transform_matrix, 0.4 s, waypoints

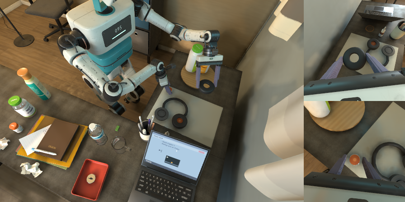R 456 111 27, 28 27 -92, 71 -71 0, 64. L 663 147 211, 41 -40 -82, -71 -71 0, 91. Base. Camera 759 -502 955, -31 42 -85, 78 63 3
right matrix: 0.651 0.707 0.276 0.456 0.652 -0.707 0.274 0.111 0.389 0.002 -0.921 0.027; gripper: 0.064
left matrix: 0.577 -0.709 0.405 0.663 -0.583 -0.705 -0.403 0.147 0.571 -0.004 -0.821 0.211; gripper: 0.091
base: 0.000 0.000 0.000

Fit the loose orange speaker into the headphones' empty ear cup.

right matrix: 0.651 0.707 0.277 0.456 0.652 -0.707 0.274 0.111 0.389 0.002 -0.921 0.028; gripper: 0.040
left matrix: 0.577 -0.708 0.407 0.663 -0.583 -0.706 -0.402 0.147 0.572 -0.005 -0.820 0.211; gripper: 0.081
